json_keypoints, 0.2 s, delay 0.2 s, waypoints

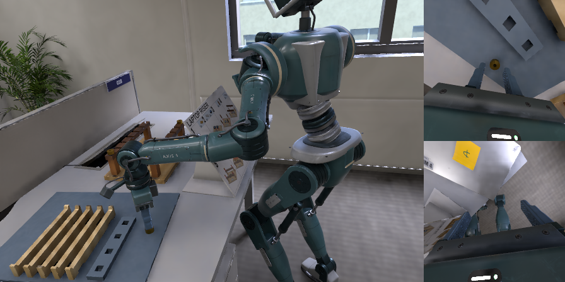R 327 -133 209, 0 0 -100, 0 -100 0, 110. L 67 671 52, 0 0 -100, 95 -32 0, 40. Base. Camera -602 930 605, 71 -55 -43, -64 -76 -9
{"right": {"points": [326.6, -132.7, 329.0, 326.6, -67.7, 209.0, 326.5, -197.7, 209.0]}, "left": {"points": [67.6, 671.5, 172.1, 95.8, 661.5, 52.0, 38.6, 680.8, 52.2]}, "base": [0.0, 0.0, 0.000]}

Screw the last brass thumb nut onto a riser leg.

{"right": {"points": [326.6, -132.7, 329.5, 326.6, -67.7, 209.5, 326.6, -197.7, 209.5]}, "left": {"points": [67.9, 670.4, 144.3, 84.0, 664.4, 24.3, 50.6, 675.9, 24.4]}, "base": [0.2, 0.0, 0.000]}
